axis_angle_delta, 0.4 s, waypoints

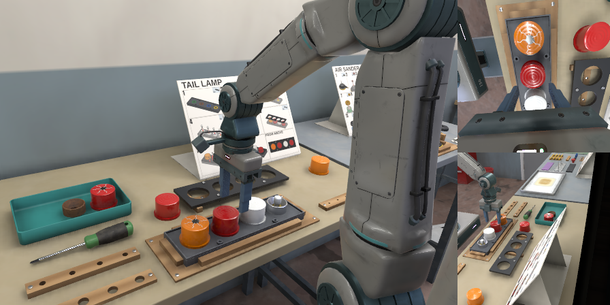R 410 -25 953, 1 -1 -100, 100 0 1, 62. Base. Camera -117 388 1351, 74 -55 -40, -57 -82 6

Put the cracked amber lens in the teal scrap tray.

position: -0.1 9.8 0.2; rotation: 0.97 0.21 0.08 0.3
base: 0.0 0.0 0.0
